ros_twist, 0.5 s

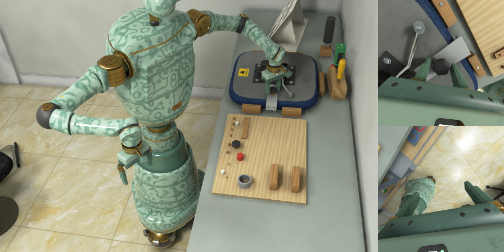R 358 -407 202, -1 0 -100, 0 -100 0, 110. L 364 437 88, 1 0 -100, -31 -95 -1, 48. Base. Camera 1296 -1010 1367, -55 51 -66, 72 69 -6

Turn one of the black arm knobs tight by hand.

right_twist: {linear: {x: 0.000, y: 0.000, z: 0.000}, angular: {x: 0.00, y: 0.00, z: 0.00}}
right_gripper: {position: 0.110}
left_twist: {linear: {x: 0.001, y: 0.000, z: 0.000}, angular: {x: 0.01, y: 0.01, z: -1.55}}
left_gripper: {position: 0.000}
cmd_vel: {linear: {x: 0.000, y: 0.000}, angular: {z: 0.000}}
